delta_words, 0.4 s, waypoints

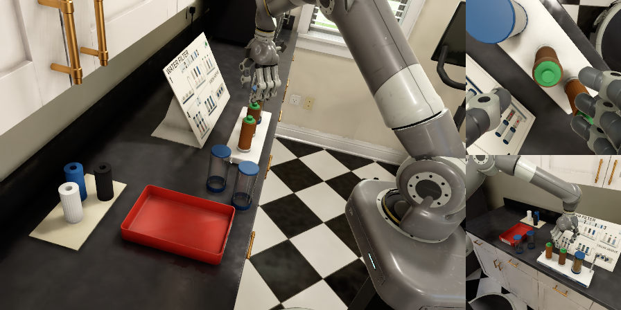R 145 517 1063, 0 100 0, 54 0 -84, 69, tips 0 -47 176, 30 45 178, 0 45 178, -30 45 178. Camera 1640, 8 60 79, 99 -14 0

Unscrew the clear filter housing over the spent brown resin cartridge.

R right 28 up 7 away 82 cw 33 open 1t500500500i500500500m500500500r500500500
